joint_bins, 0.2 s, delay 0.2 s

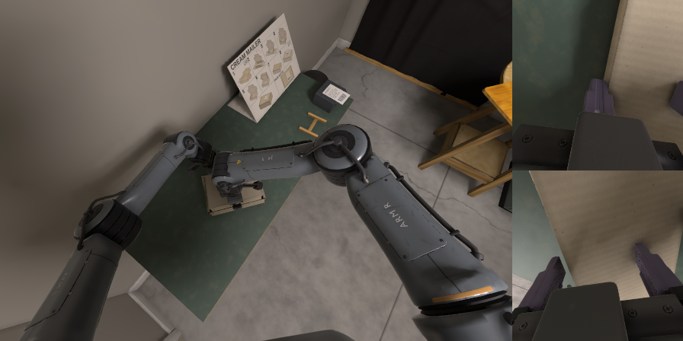R joints 77 -4 -120 73 -58 -9 72, 443 43 96, 8 1 -100, 99 11 8, 94. L joints 52 13 -67 47 -61 -23 23, 569 83 64, 8 -24 -97, -99 -12 -5, 0. Torso joints 757. Base. Head -8 68. Camera 216 -8 885, 37 -5 -93, -14 -99 0

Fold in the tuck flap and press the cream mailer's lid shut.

125 125 127 118 126 137 122 255 128 128 128 128 128 128 128 0 128 128 128 128 128 128
